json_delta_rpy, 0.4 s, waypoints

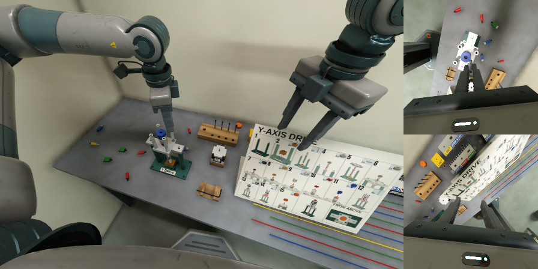R 404 -179 1107, 0 0 -100, -87 -50 0, 61. L 455 169 1026, 0 0 -100, 95 32 0, 11. Base. Head 9 50. Camera 131 11 1397, 63 10 -77, 15 -99 0

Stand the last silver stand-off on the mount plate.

{"right": {"position": {"x": 0.2, "y": 0.3, "z": 0.0}}, "left": {"position": {"x": 0.1, "y": -0.3, "z": -19.5}, "rotation": {"roll": -0.2, "pitch": 0.0, "yaw": 0.0}, "grip": 0.00}, "head": {"pan": 0.0, "tilt": -0.1}}
